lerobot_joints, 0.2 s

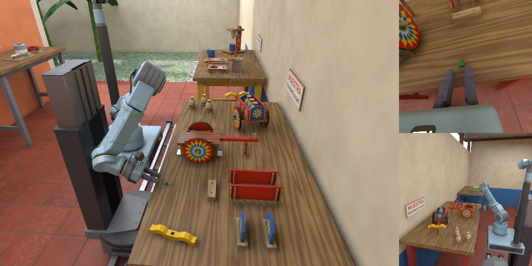R joints 43 48 -50 130 59 119 -21, 295 -380 29, 91 0 -42, 0 -100 0, 20. Torso joints 434. Base. Camera 523 -1085 637, -8 86 -50, 100 8 -1
{"j1.pos": 42.8, "j2.pos": 47.6, "j3.pos": -50.0, "j4.pos": 130.0, "j5.pos": 59.3, "j6.pos": 119.4, "j7.pos": -20.6, "grip.pos": 28, "t1.pos": 433.8, "forward.pos": 0.0, "left.pos": 0.0, "turn_left.pos": 0.0}

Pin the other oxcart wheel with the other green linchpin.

{"j1.pos": 42.5, "j2.pos": 47.9, "j3.pos": -49.8, "j4.pos": 129.8, "j5.pos": 59.5, "j6.pos": 119.3, "j7.pos": -20.6, "grip.pos": 28, "t1.pos": 433.8, "forward.pos": 0.0, "left.pos": 0.0, "turn_left.pos": 0.0}
